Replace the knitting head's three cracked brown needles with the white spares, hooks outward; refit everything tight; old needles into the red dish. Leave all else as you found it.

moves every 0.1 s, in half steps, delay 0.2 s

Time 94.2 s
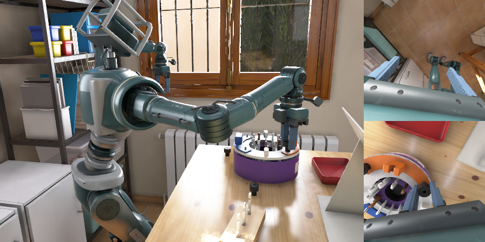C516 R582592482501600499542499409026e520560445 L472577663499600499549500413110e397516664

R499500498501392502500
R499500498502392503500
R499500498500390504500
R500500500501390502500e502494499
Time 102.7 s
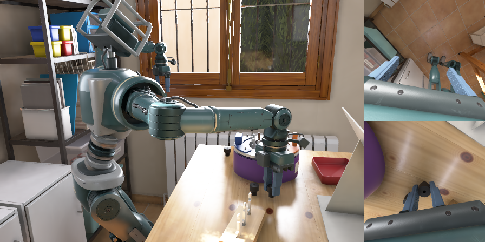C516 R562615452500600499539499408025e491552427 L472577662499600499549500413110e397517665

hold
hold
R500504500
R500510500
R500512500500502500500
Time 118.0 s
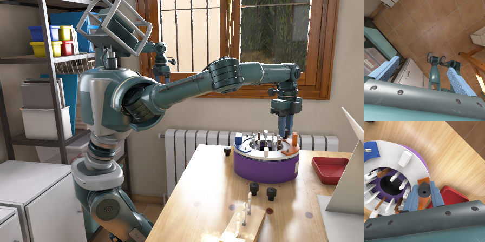C516 R589592512501600500583499556026e531532466 L472577663499600499549500413110e397517665

R502498499499392503500
R502500499499392503500
R502500499501398502500
R502500499500436500500
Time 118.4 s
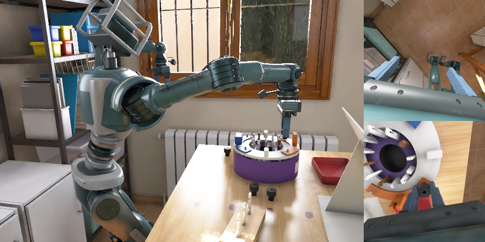C516 R589592512501600501505499600025e530531466 L472577662499600499549500413110e397517665

R500500500500478500500
hold
hold
R502500499500546500510
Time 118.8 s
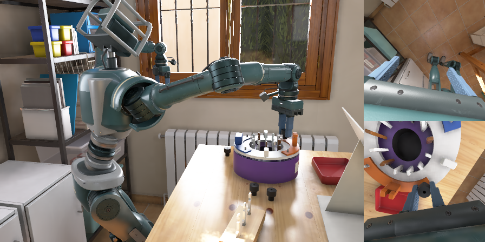C516 R589592512500600501467499594025e531532466 L472577662499600499549500413110e397517665

R502500499499592498507
R500500500499608498500e499494503
R498500501499608498500
R500500500499608498500
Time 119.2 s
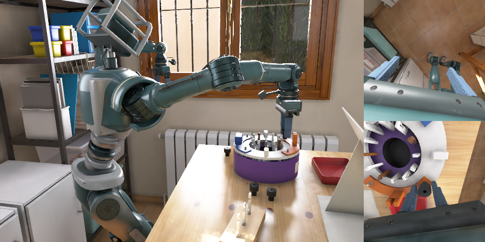C516 R590592512501600501511499599032e530531466 L472577662499600499549500413110e397517665

R500498500499608498500
R500500500499608498500e498492504
R500500500499608498500
R500500500499608498500
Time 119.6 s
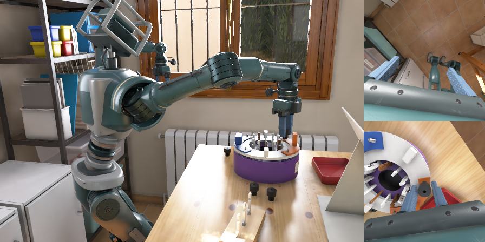C516 R589592512501600500580499560032e530528467 L472577662499600499549500413110e397517665

R500500500499610498500
R500500500499608498500
R500500500499608498500e497490507
R500500500499608498500
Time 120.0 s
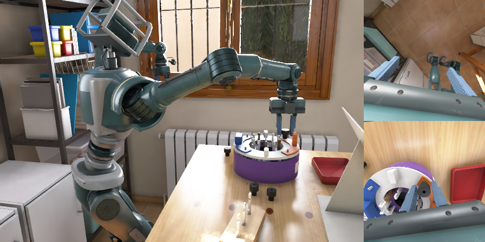C516 R589592512501600499598499481032e530526469 L472577662499600499549500413110e397517665

R500500500499608498500
R500498500498608497500
R500500500499608498500
R498500501499608498500
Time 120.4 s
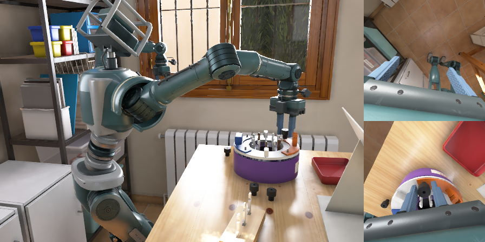C516 R589592512500600499561499421032e529523471 L472577662499600499549500413110e397517665

R500500500499608498500e496486509
R500500500499608498500
R499500498499610498500e499496503
R498498501499608498500
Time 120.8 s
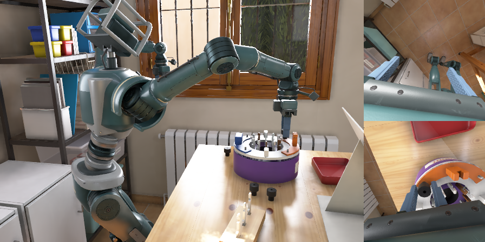C516 R589592512499600499474499404032e528519474 L472577662499600500549500413110e397517665

R500500500499608498500e500502500
R500500500499608498500e500500500
R500502500497608499500e501504497
R500500500497608499500
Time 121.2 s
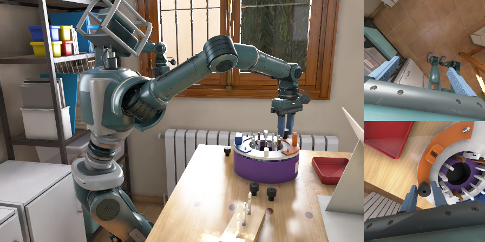C516 R589592512499600500411500454032e528518475 L472577662499600499549500413110e397517665

R500502500499608498500
R501498502499608498500e494484513
R498498501499594498488
R500500500500518500500
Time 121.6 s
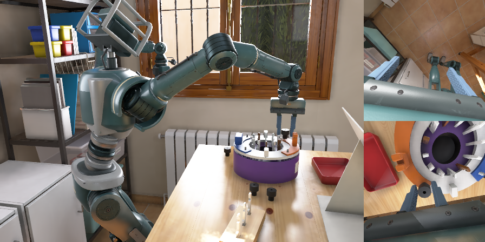C516 R589592512499600500406499534032e527517477 L472577662499600499549500413110e397517665

R500500500501434502500
R500500500501398502500
R500500500502392503500
R500500500502392503493e507524481
